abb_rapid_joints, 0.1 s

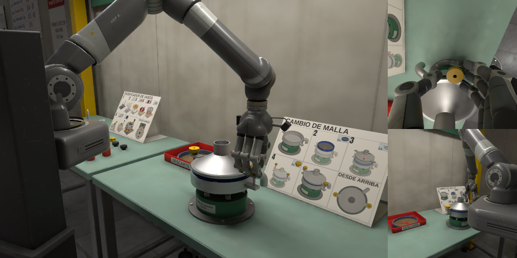R joints 29 44 -39 102 22 56 94, 351 -474 192, 1 0 -100, -97 25 -1, 53, tips 0 -36 175, 30 33 177, 0 41 178, -30 30 177. Torso joints 866. Base. Camera -536 -652 542, 89 38 -25, 39 -92 -2
MoveAbsJ [29.0,44.0,-39.2,101.5,22.1,55.7,93.9], vmax, fine, tool0;
g_MoveTo 53.2;
Set_thumb [0.0,-35.8,175.5];
Set_index [30.3,33.1,177.0];
Set_middle [0.0,40.7,178.5];
Set_ring [-30.3,30.0,176.8];
Set_torso [866.2];
Set_base [0.0,0.0,0.0];

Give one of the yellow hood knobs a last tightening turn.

MoveAbsJ [28.8,43.8,-39.5,101.6,21.9,56.0,94.3], vmax, fine, tool0;
g_MoveTo 51.1;
Set_thumb [0.0,-39.7,175.5];
Set_index [30.3,37.9,178.1];
Set_middle [0.0,38.1,178.0];
Set_ring [-30.3,37.3,177.8];
Set_base [-0.1,0.0,0.0];
